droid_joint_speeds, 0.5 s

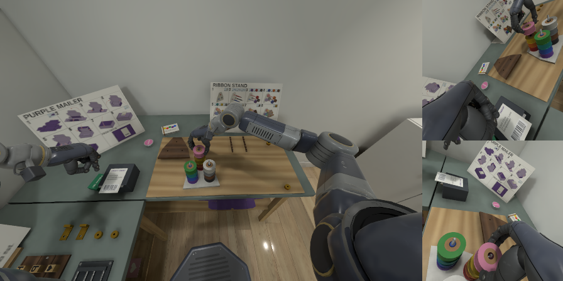R joints 34 75 -83 89 81 -58 5, 510 -18 156, -12 11 -99, 64 77 1, 47, tips 15 13 124, 24 75 125, 7 76 126, -10 42 56, -22 42 51. L joints 78 57 -53 103 77 -95 -26, 433 350 211, 0 -1 -100, -82 57 -1, 0, tips 21 -44 80, 18 -48 124, 6 -44 75, -10 -40 66, -23 -38 59. Torso joints 579. Base. Camera 112 -11 640, 67 -10 -73, -15 -99 0

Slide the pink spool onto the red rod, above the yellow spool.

[0.01, -0.06, -0.08, -0.02, -0.04, 0.09, -0.03, 0.67, 0.000, 0.000, 0.000, 0.000, 0.000, 0.000, 0.000, 0.000, 0.000, 0.000, 0.000, 0.000, 0.000, 0.000, 0.000, 0.00, 0.00, 0.00, 0.00, 0.00, 0.00, 0.00, 1.00, 0.000, 0.000, 0.000, 0.000, 0.000, 0.000, 0.000, 0.000, 0.000, 0.000, 0.000, 0.000, 0.000, 0.000, 0.000, 0.000, 0.000, 0.000, 0.000]
